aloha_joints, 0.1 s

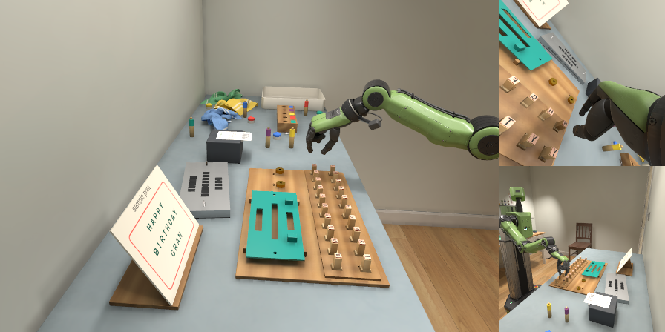R joints 55 8 57 -66 -18, 765 -271 94, 15 -29 -95, 98 14 11, 12, tips 15 28 125, 15 66 126, 6 43 75, -10 40 66. Torso joints 616. Base. Camera 773 704 482, 18 -89 -42, -98 -21 3
[0.963, 0.145, 0.991, -1.150, -0.318, 0.12, 0.015, 0.028, 0.125, 0.015, 0.066, 0.126, 0.006, 0.043, 0.075, -0.010, 0.040, 0.066, 0.616, 0.000, 0.000, 0.000]

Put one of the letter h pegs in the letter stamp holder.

[0.948, 0.140, 0.925, -1.067, -0.312, 0.13, 0.015, 0.028, 0.125, 0.015, 0.067, 0.126, 0.006, 0.043, 0.075, -0.010, 0.041, 0.066, 0.616, 0.000, 0.000, 0.000]
